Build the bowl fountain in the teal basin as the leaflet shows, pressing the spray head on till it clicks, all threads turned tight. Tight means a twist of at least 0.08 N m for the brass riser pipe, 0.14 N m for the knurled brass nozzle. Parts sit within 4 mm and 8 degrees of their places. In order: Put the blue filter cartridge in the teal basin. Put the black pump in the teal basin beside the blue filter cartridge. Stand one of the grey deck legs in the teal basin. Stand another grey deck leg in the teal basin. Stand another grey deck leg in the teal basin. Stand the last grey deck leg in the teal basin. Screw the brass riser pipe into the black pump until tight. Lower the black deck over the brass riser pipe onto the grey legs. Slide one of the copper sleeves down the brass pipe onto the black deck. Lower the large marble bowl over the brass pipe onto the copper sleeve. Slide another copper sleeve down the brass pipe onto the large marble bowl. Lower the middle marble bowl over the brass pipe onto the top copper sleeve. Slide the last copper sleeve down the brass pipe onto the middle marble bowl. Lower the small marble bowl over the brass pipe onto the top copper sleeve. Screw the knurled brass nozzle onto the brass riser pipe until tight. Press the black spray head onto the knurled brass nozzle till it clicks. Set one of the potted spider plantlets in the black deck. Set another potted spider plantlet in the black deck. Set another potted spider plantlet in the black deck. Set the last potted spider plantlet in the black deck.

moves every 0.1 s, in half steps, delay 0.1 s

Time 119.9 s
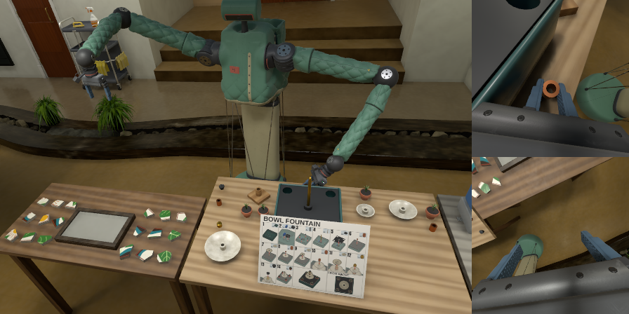C538 R310683627500600500407500538110e326616753 L569813568430571497495500600026e677688631

hold
L502496501499502502492
hold
L501498503500500500500
L499498502
hold
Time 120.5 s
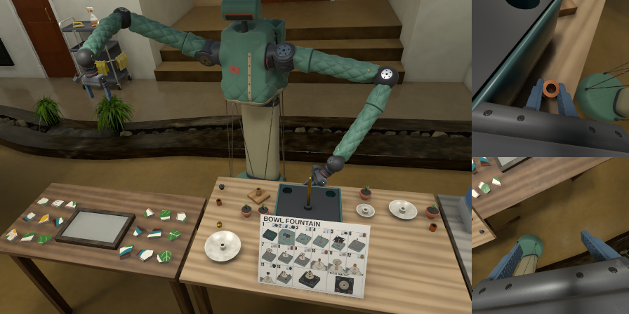C538 R310683627500600500407500538110e326616753 L569813568429571497496500600025e678688631

hold
hold
L499476502
L500452500
L500418493
L496394486
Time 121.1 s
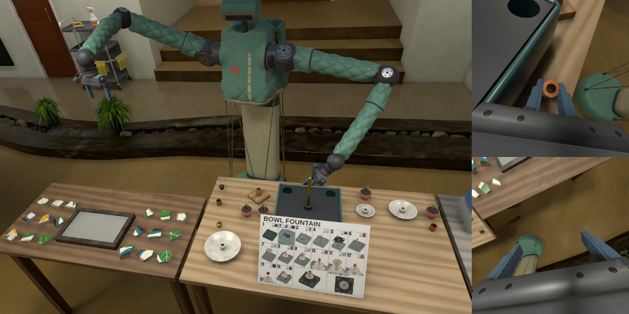C538 R310683627500600500407500538110e326616753 L569809568429571497495500600025e679686633

L496378475
L494374464
L491376453
L491380444
L491386437
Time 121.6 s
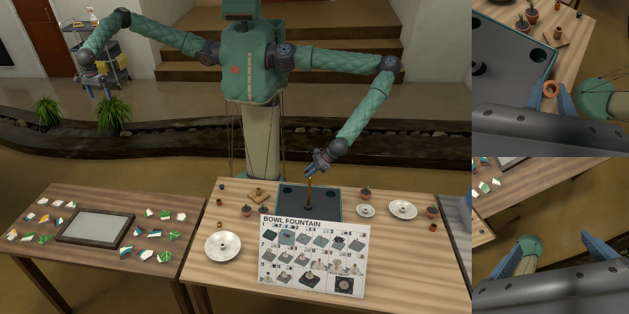C538 R310683627500600500407500538110e326616753 L568779559430571497495500600025e683678641

L489388428
L487394423
L486402417
L487412411
L485424408
